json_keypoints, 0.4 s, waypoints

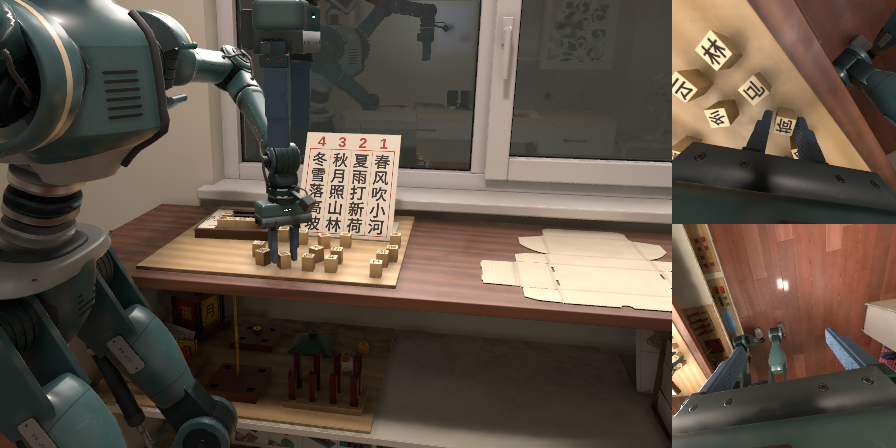R 401 -262 391, 0 0 -100, 0 -100 0, 110. L 267 337 35, 0 -1 -100, -84 -54 1, 33. Base. Camera 523 -895 478, -11 95 -28, 99 12 0
{"right": {"points": [401.1, -262.0, 511.4, 401.3, -196.9, 391.4, 401.2, -326.9, 391.3]}, "left": {"points": [267.1, 338.3, 155.0, 244.4, 323.1, 35.2, 288.7, 351.7, 34.7]}, "base": [0.0, 0.0, 0.000]}

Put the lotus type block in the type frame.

{"right": {"points": [401.1, -261.9, 511.4, 401.2, -196.8, 391.5, 401.1, -326.8, 391.4]}, "left": {"points": [267.3, 338.2, 155.2, 258.1, 331.7, 35.3, 274.8, 342.7, 35.1]}}
